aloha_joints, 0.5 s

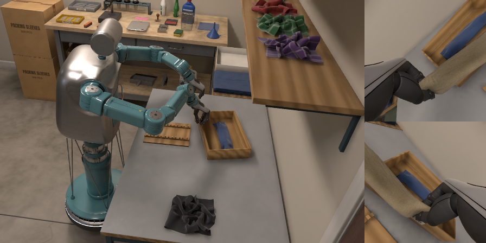R joints 88 21 -81 88 48 -78 63, 602 -55 921, -4 0 -100, 100 8 -4, 1, tips 15 34 125, 21 50 126, 2 50 126. L joints 83 36 -73 100 47 -82 62, 591 161 922, -3 0 -100, -100 -4 3, 1, tips 15 -34 125, 22 -52 126, 2 -50 125. Torso joints 256. Base. Camera 433 -1470 1960, 4 80 -59, 100 0 6
[1.446, 0.637, -1.283, 1.739, 0.812, -1.426, 1.089, 0.01, 0.015, -0.034, 0.125, 0.022, -0.052, 0.126, 0.002, -0.050, 0.125, 1.541, 0.363, -1.405, 1.542, 0.841, -1.369, 1.103, 0.02, 0.015, 0.034, 0.125, 0.021, 0.050, 0.126, 0.002, 0.050, 0.126, 0.256, 0.000, 0.000, 0.000]

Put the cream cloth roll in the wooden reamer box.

[1.501, 0.390, -1.319, 1.461, 0.789, -1.419, 1.112, 0.00, 0.020, -0.072, 0.107, 0.018, -0.025, 0.113, 0.005, -0.039, 0.119, 1.548, 0.441, -1.371, 1.367, 0.937, -1.223, 0.834, 0.00, 0.020, 0.071, 0.108, 0.018, 0.025, 0.113, 0.005, 0.038, 0.119, 0.256, 0.000, 0.000, 0.000]
